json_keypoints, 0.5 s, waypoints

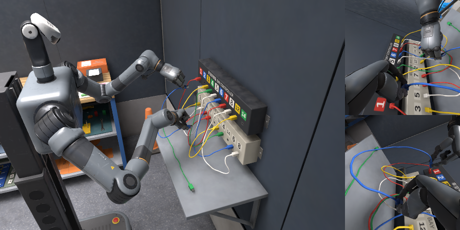R 601 16 128, 60 0 -80, 32 92 24, 2, tips 16 33 123, 25 58 125, 6 45 64, -14 43 56. L 628 168 273, 59 6 -80, -44 86 -26, 1, tips 14 -35 123, 25 -59 125, 6 -45 63, -14 -43 56. Base. Camera 276 -961 870, 21 81 -55, 96 -28 -4
{"right": {"points": [529.0, 15.7, 223.9, 597.2, 5.6, 125.0, 604.3, 26.1, 130.4], "thumb": [15.9, 32.7, 123.2], "index": [24.5, 58.5, 124.7], "middle": [5.6, 44.7, 63.8], "ring": [-13.5, 42.6, 56.3]}, "left": {"points": [556.5, 160.0, 369.1, 622.9, 176.6, 270.0, 632.2, 158.5, 275.4], "thumb": [14.0, -34.6, 123.3], "index": [24.6, -59.4, 125.3], "middle": [5.6, -45.0, 63.1], "ring": [-13.6, -43.3, 56.0]}, "base": [0.0, 0.0, 0.000]}

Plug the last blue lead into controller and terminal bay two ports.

{"right": {"points": [622.1, 15.3, 223.2, 690.8, 6.9, 124.7, 697.2, 25.1, 129.6], "thumb": [17.9, 46.7, 118.2], "index": [23.6, 44.1, 119.1], "middle": [5.6, 44.8, 63.7], "ring": [-13.4, 42.3, 56.7]}, "left": {"points": [622.2, 169.7, 380.4, 691.4, 174.0, 281.9, 697.4, 155.4, 287.4], "thumb": [18.6, -49.5, 118.8], "index": [23.7, -43.5, 119.4], "ring": [-13.4, -43.4, 56.0]}, "base": [-0.1, 0.0, 0.000]}
